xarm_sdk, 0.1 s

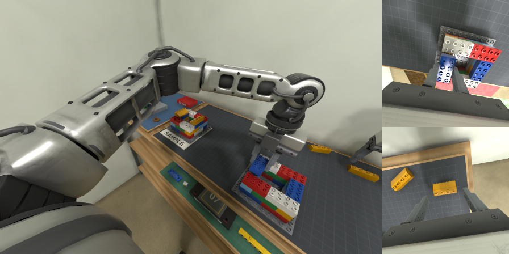R 636 -299 69, 20 -2 -98, -11 -99 0, 80. L 420 8 102, -10 2 -99, -19 -98 0, 30. Base. Camera 113 48 403, 67 44 -59, 55 -84 0
right.set_servo_cartesian([636.2, -299.5, 69.1, 180.0, -11.8, -6.1])
right.set_gripper_position(621)
left.set_servo_cartesian([420.5, 7.5, 102.2, -180.0, 5.9, -11.1])
left.set_gripper_position(235)
base.move(0.0, 0.0, 0.0)

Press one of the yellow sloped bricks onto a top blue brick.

right.set_servo_cartesian([642.9, -298.6, 59.1, 180.0, -11.8, -8.1])
left.set_servo_cartesian([421.7, 7.2, 95.2, -179.6, 5.5, -10.5])
left.set_gripper_position(159)
